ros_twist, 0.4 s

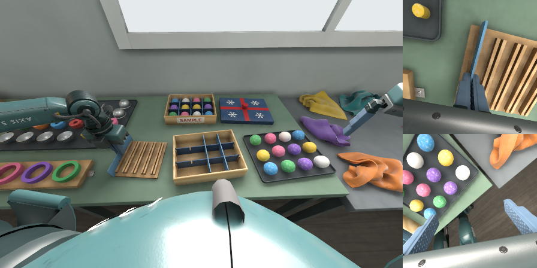R 372 -384 213, -1 0 -100, -35 -94 0, 110. L 350 351 45, 0 0 -100, 9 -100 0, 2. Base. Head 8 48. Camera 107 11 460, 66 9 -74, 14 -99 0

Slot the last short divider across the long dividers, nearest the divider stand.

right_twist: {linear: {x: 0.000, y: 0.000, z: 0.000}, angular: {x: 0.00, y: 0.00, z: 0.00}}
right_gripper: {position: 0.110}
left_twist: {linear: {x: 0.000, y: 0.000, z: 0.025}, angular: {x: 0.00, y: 0.00, z: 0.00}}
left_gripper: {position: 0.000}
cmd_vel: {linear: {x: 0.000, y: 0.000}, angular: {z: 0.000}}
head: {pan: 0.00, tilt: 0.00}
